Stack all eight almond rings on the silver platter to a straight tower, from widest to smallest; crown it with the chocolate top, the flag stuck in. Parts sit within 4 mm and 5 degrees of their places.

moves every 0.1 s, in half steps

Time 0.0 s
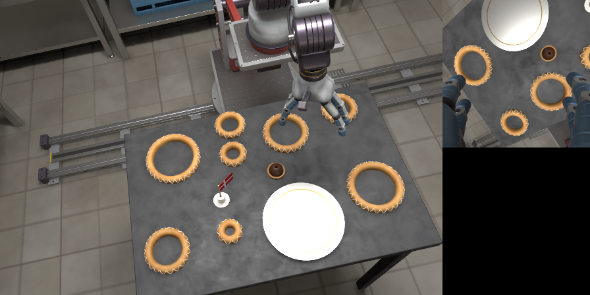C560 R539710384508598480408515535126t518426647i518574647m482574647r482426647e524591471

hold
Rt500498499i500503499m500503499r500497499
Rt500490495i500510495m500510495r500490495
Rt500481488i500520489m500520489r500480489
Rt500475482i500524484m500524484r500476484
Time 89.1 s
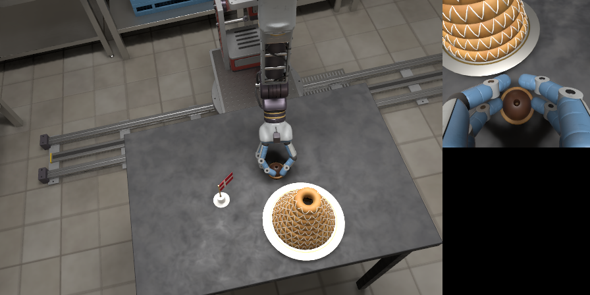C560 R518761375501574433400500498009t518486644i518511643m482527646r482474646e517620418

R500472500
R501450497
R501440497m500483495
R501446496
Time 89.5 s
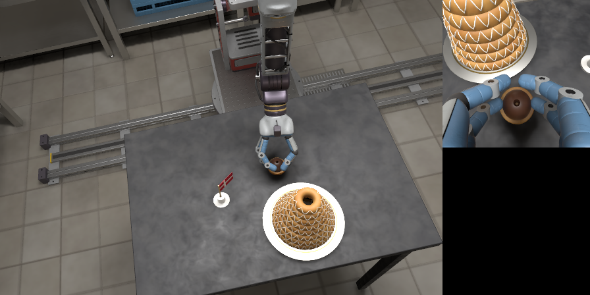C560 R518751375501574433400500498009t518486644i518511643m482527647r482474647e517611421

R501460496
R501480496
R502492499
hold
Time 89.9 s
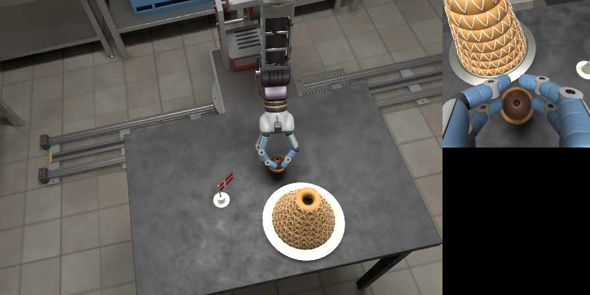C560 R518747374501574433400500498009t518486644i518511643m482527647r482474647e517606424

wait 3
R500498500
R499484498
R501466496
R505440490500498500500
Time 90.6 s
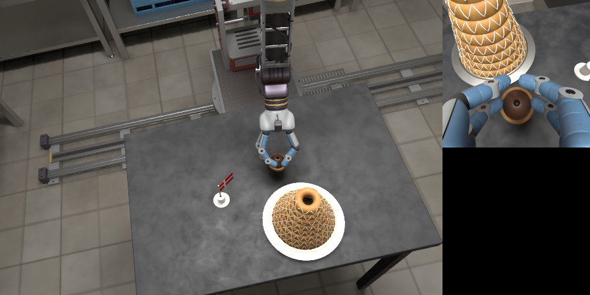C560 R518743374501574433400500498009t518486644i518511643m482527647r482474647e517602426

R510418478
R515410462500498500500
R521414447500496500500
R527424433500494500500
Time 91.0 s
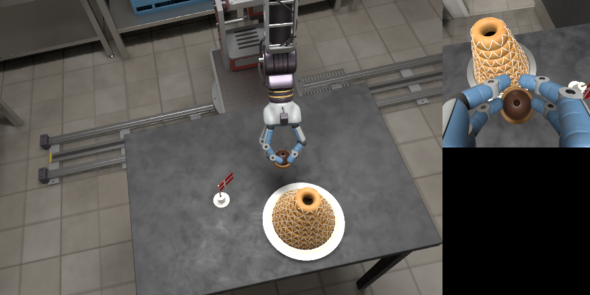C560 R521728368502574433400500497009t518486644i518511643m482527647r482474647e519588435

R531434423500494500500
R534446414500496500500
R537458411500496500500
R537476415500494500500
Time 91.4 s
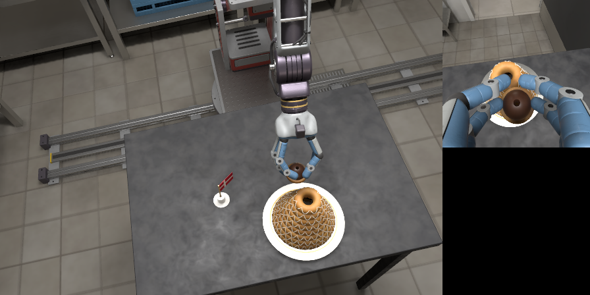C560 R529714349505574433400500493009t518486644i518511643m482527647r482474647e522585438

R531492425
R521512447500498500500
R513526469500498500500
R504532486
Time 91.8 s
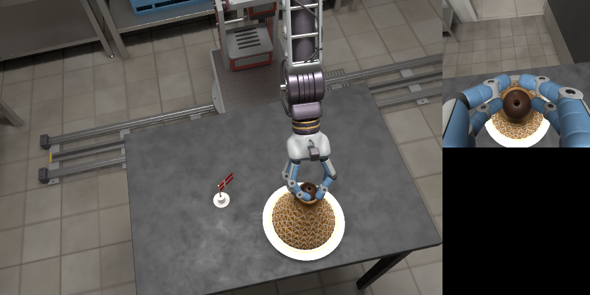C560 R533716337506575434400500490009t518486644i518511643m482527647r482474647e524591433

R501526496
R500518500
R501512502
R500506500
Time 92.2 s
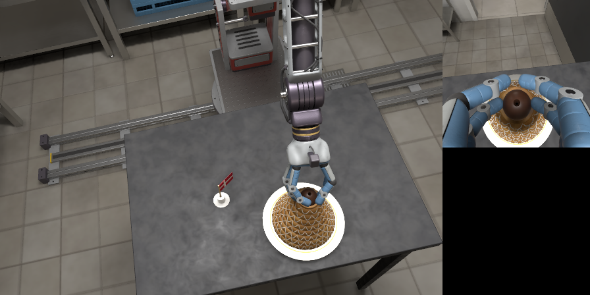C560 R534720336507575434400500490009t518486644i518511643m482527647r482474647e524595431

R498502501
hold
hold
hold
Rt500494501i500507501m500490497r500509497
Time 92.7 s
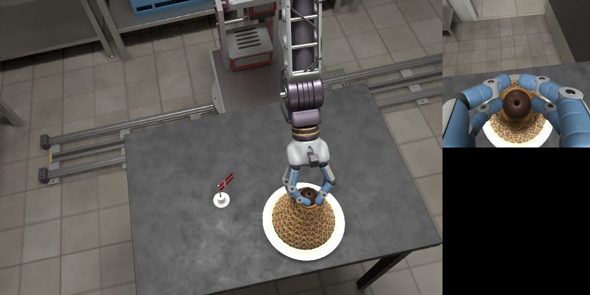C560 R534720337507574434400500490009t518486644i518511643m482527647r482474647e524595431

Rt500483503i500519504m500503500r500496500
Rt500476503i500527504m500512500r500487500
Rt500480502i500523503m500514500r500485500
Rm500512500r500487500
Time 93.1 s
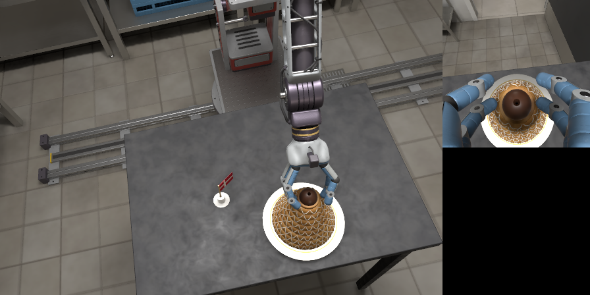C560 R533721337507575434400500490058t518462647i518536647m482538647r482463647e524595431

Rm500505500r500495500
hold
hold
hold
R500484500t500499500i500501500
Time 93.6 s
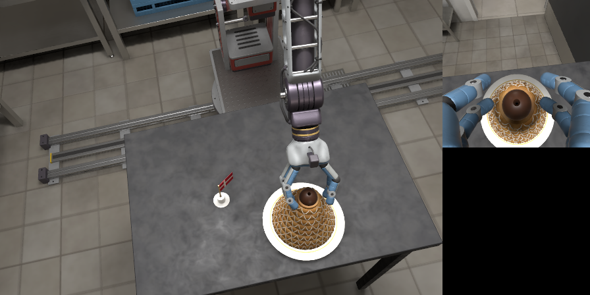C560 R534720337507575434400500490063t518460647i518539647m482541647r482460647e524595431

R499468504t500502500i500498500m500498500r500502500
R493466523497500499500t500506500i500495500m500495500r500505500
R484480543497502499500t500509500i500491500m500491500r500508500
R468498566498504501500t500511500i500489500m500489500r500511500
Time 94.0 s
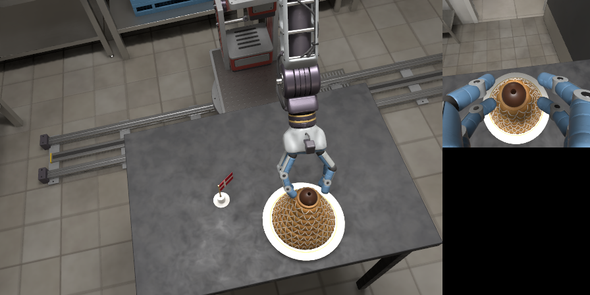C560 R531714343506573432400500491051t518467647i518534647m482535647r482465647e523589435

R456514581496506501500t500505500i500495500m500489500r500510500
R443528585496508499500t500506500i500494500m500495500r500505500
R435538581496510499500t500502499i500497499
R428544573496512501500t500506498i500491498m500495498r500506498
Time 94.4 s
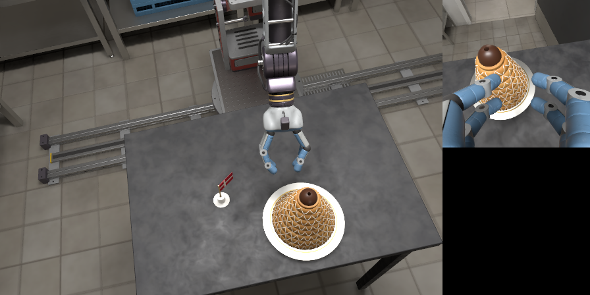C560 R518721360502571430400500497038t518473646i518527647m482528647r482472647e518586437

R423548564496514501500t500501500i500498500m500498500r500502500
R418550553496514501500t500502500i500496499m500496499r500504499
R413552544497516499500t500499501i500502501m500501501r500499501
R410552534496518499500
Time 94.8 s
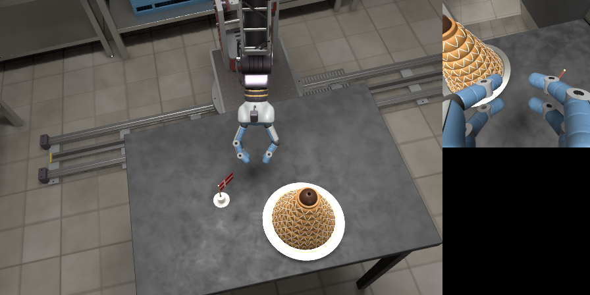C560 R503730370496570428400500507033t518475646i518524646m482525646r482475646e507593432

R408552528496518501500
R408550522496518501500
R414548514496516501500
R436540509498512501500
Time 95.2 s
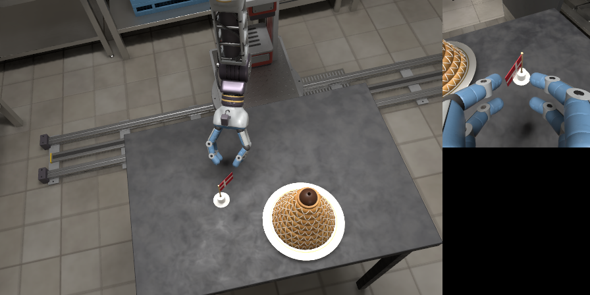C560 R482742375486567428402501520035t518474647i518526647m482526647r482474647e494603428

R459528509499508503500
R479514507499506503500
hold
R500500500
hold
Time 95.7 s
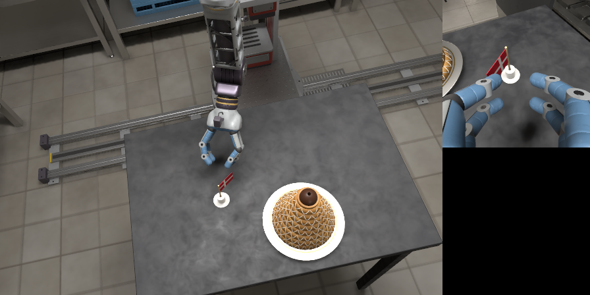C560 R478744376482567428403500523035t518474647i518526647m482526647r482474647e490607427

R501500496
R497504478
R494508460
R499508456
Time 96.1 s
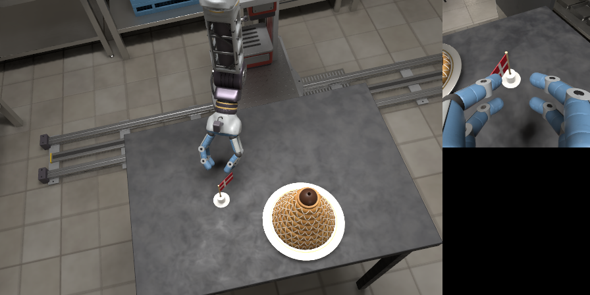C560 R477745372482567428403500523035t518474647i518526647m482526647r482474647e491609426

R506506465
R508504464
R504504459
R498504453
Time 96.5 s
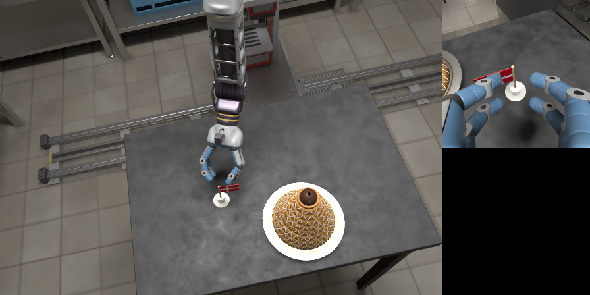C560 R478746363482567428403500523035t518474647i518526647m482526647r482474647e493611424

R492506452t500502500i500498500m500498500r500502500
R490504455i500496499m500497499r500504499
R489500459t500506499i500491498m500492498r500509498
R491498465t500502500i500497500m500498500r500503500
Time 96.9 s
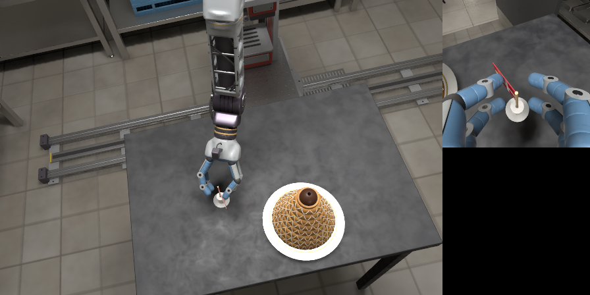C560 R476747354482567428403500523029t518477646i518522646m482523646r482477646e493613423

R494500475i500500501m500501500r500500501
R498500486t500503499i500496499m500496499r500504499
R499500496t500501500i500499500m500500501r500501500
Ri500498500m500500501r500502500
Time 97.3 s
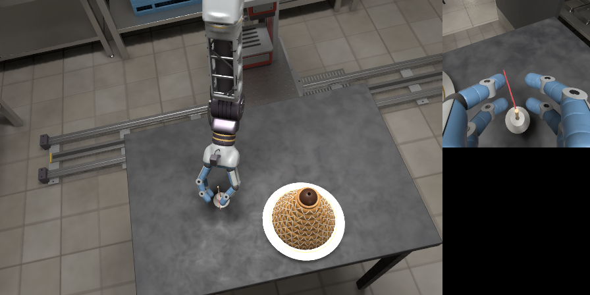C560 R475747350482567428403500523022t518480646i518518646m482520645r482481646e493614423

Rt500503499i500495499m500496499r500505499
Rt500502501i500498501m500498501r500502501
Rt500504500i500496500m500496500r500504500
Rt500503501i500497501m500497501r500503501
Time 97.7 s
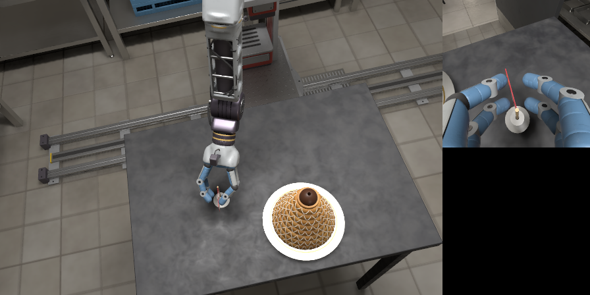C560 R475747350482567428403500523018t518482646i518516646m482519646r482483646e493614423

Rt500505500i500496500m500495500r500504500
Rt500504500i500496500m500495500r500504500
Rt500505500i500495500m500495500r500505500
Rt500505500i500495500m500495500r500505500
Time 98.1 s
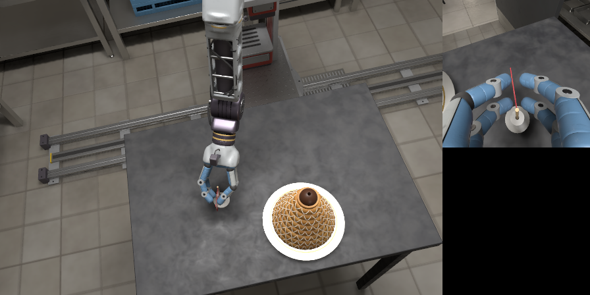C560 R475747350482567428403500523008t518487646i518512646m482513647r482488646e493614423

Ri500495500m500495500r500505500
Rt500505500i500495500m500495500r500505500
Rt500505500i500495500m500495500r500505500
Rm500495500
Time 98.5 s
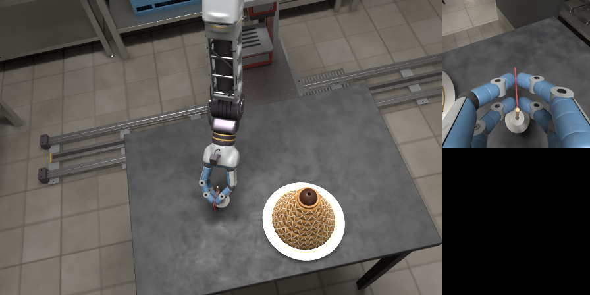C560 R475747350482567428403500523000t518492647i518507647m482508647r482493647e493614423

Rt500502499i500495498m500496498r500504498
Rt500505496i500490494m500491495r500509495
Rt500508495i500486492m500487493r500513493
Ri500487493m500488494
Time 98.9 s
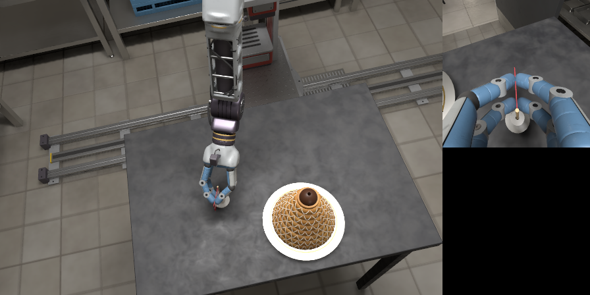C560 R475747350482567428403500523000t518493646i518506646m482507646r482494646e493614423

Ri500488494
Rm500489495
hold
R500498500
R500484500
R500466500
R500446500
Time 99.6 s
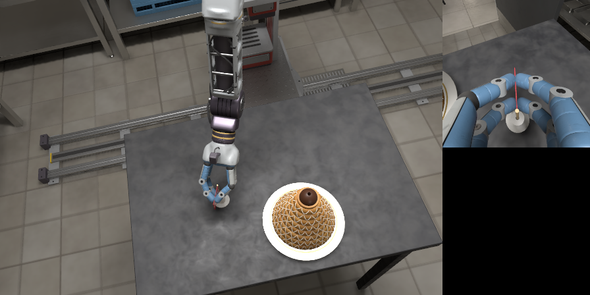C560 R475744350482567428403500523000t518493646i518505646m482506646r482494646e493611424

R504434499500498500500
R517432495500496500500
R532438490500494500500
R534452489502494499500
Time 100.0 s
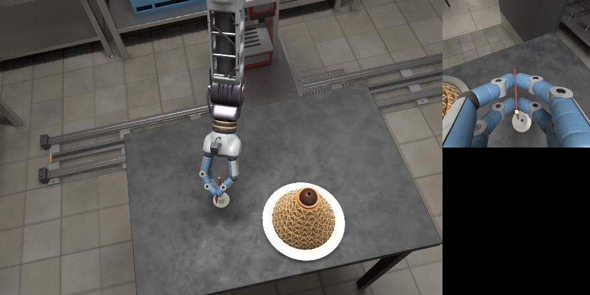C560 R479730349484567427402500521000t518493646i518505646m482507646r482494646e496600429

R527466492
R515482493499498498500
R508494498
hold
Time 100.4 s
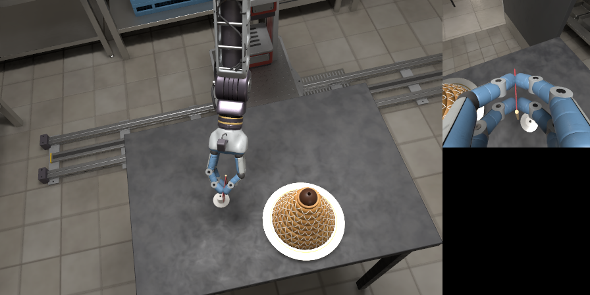C560 R483725348486567427402500519000t518493646i518505646m482507646r482494646e499596431

hold
R511492496500498500500
R529480491500494500500
R550464485500490500500
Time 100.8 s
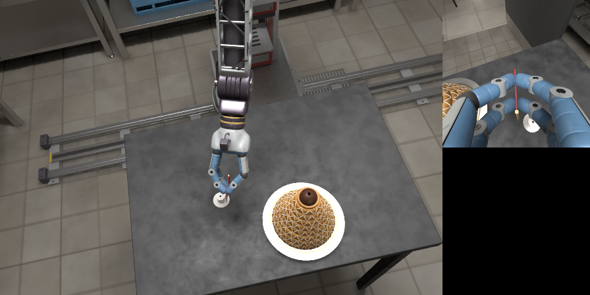C560 R486724347488567427401501517000t518493646i518505646m482507646r482494646e500595432

R565452480500488500500
R579446478500488500500
R583442476500486500500
R585442476500486500500
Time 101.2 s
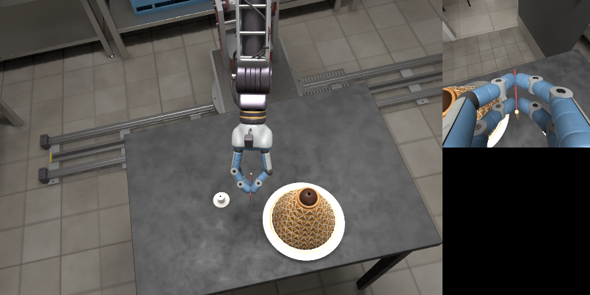C560 R499714343493567426400500510000t518493646i518505646m482507646r482494646e509588436

R582442475500486500500
R586444473500486500500
R587446475500486500500
R585454476500486500500
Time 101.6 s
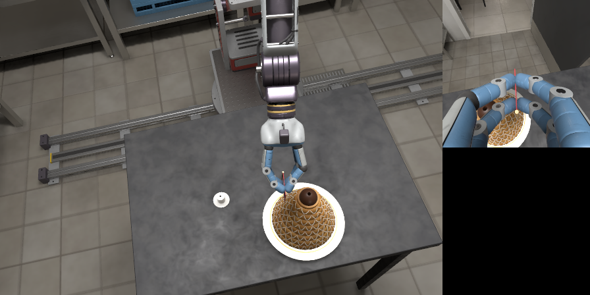C560 R520701337501567426400500498000t518493646i518505646m482507646r482494646e518582441

R577464478500486500500
R561484481500490500500
R540500488499494498500
R519506494499496498500
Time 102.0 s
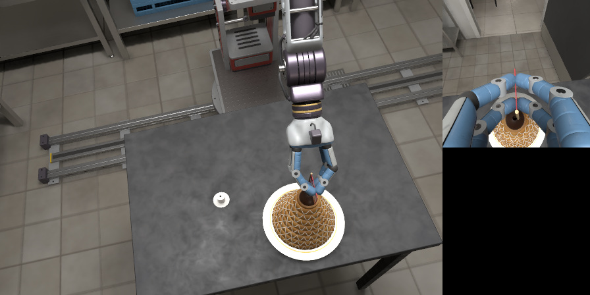C560 R533697333507567426400500491000t518493646i518505646m482507646r482494646e523582441

Ri500489495
R502500499
hold
R500500500
R498502501
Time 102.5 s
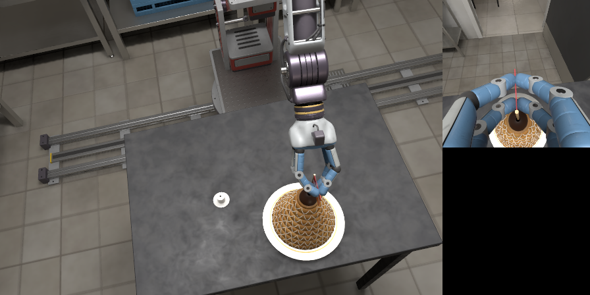C560 R534697333508567426401500490000t518493646i518505646m482507646r482494646e523582441

R500510500
R500520500
R500526500
R501528502
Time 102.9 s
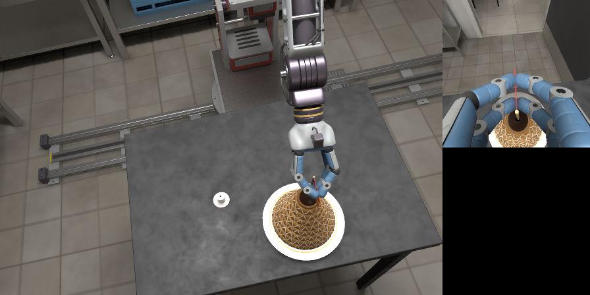C560 R534700333508567426401500490000t518493646i518505646m482507646r482494646e523584439

R500526500
R500522500
R500514500
hold
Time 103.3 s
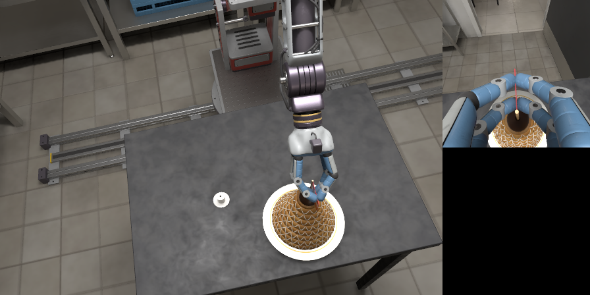C560 R534705333508567426401500490000t518493646i518505646m482507646r482494646e524587437

hold
Rt500506497i500492496m500492496r500509496
Rt500502499i500497499m500497499r500503499
Rt500499500i500501500m500501500r500499500
hold
Rt500499500i500501500m500501500r500499500
Rt500499500r500499500
Rt500497500i500503500m500503500r500497500
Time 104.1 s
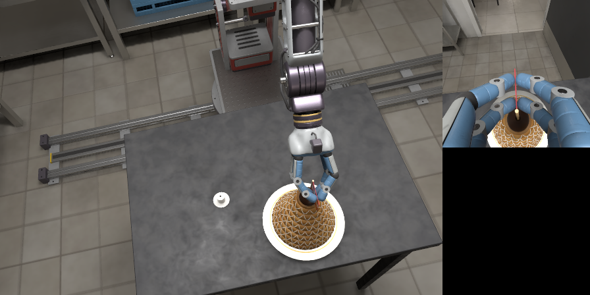C560 R534705333508567426401500490000t518491646i518507646m482509646r482492646e524587437

Rt500493500i500508500m500507500r500492500
Rt500492500i500510500m500509500r500491500
Rr500492500
hold
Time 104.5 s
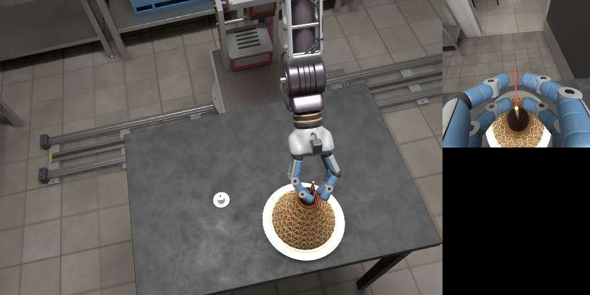C560 R534705333508567426401500490016t518483646i518516646m482516646r482484646e524587437

hold
R499498503t500498500i500502500m500502500r500498500
R499488511t500495500i500506500m500505500r500495500
R497476524t500491500i500509500m500509500r500491500
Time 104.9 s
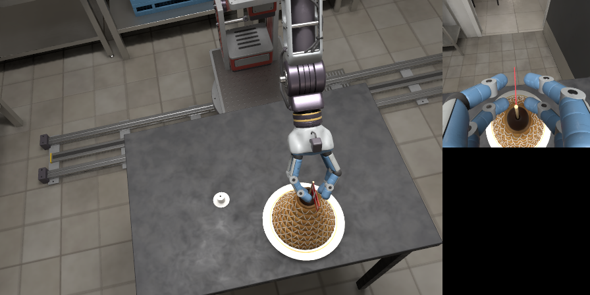C560 R534704334508567426401500490020t518482646i518518646m482518646r482482646e523586438

R497458543t500489500i500511500m500511500r500489500
R493446559t500489500i500511500m500512500r500488500
R493442571m500508500r500492500
R492446576
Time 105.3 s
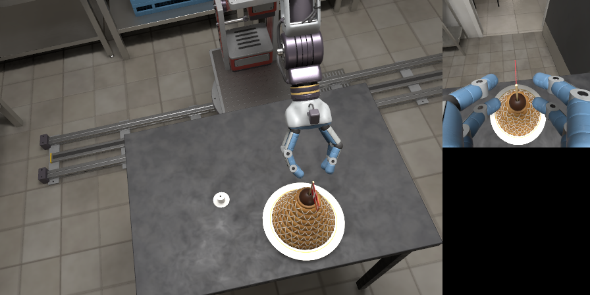C560 R533693346508566426401500490047t518468646i518531646m482531646r482469646e522575448

R494454575
R494462569
R495476550
R495486531
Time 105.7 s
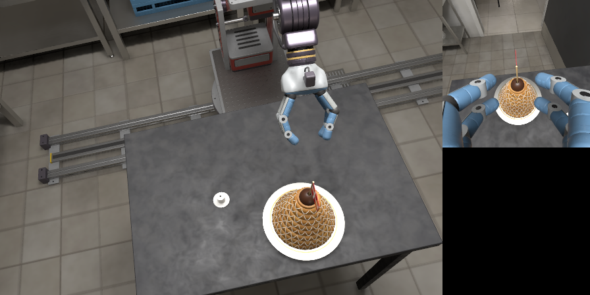C560 R531685360508566426401500490049t518467646i518533646m482533646r482467646e521566461

R498496513
hold
hold
hold
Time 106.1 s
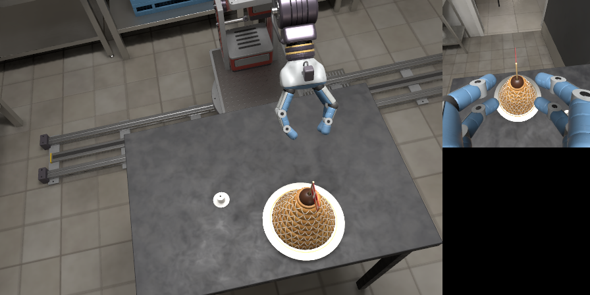C560 R531684362508567426401500490049t518467646i518533646m482533646r482467646e521565462

hold
hold
hold
hold
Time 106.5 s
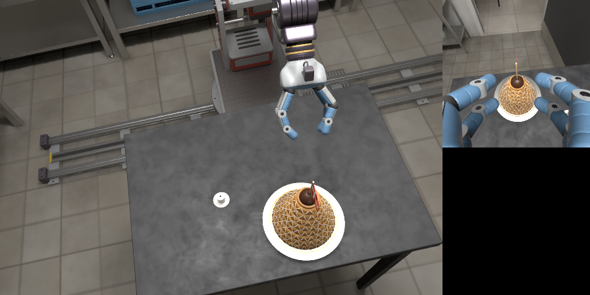C560 R531684361508567426401500490049t518467646i518533646m482533646r482467646e521565462

hold
hold
hold
hold
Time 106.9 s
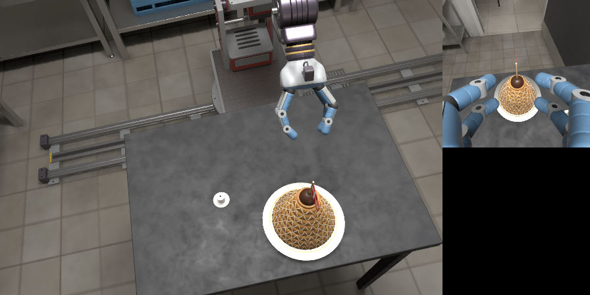C560 R531684361508567426401500490049t518467646i518533646m482533646r482467646e521565462

done
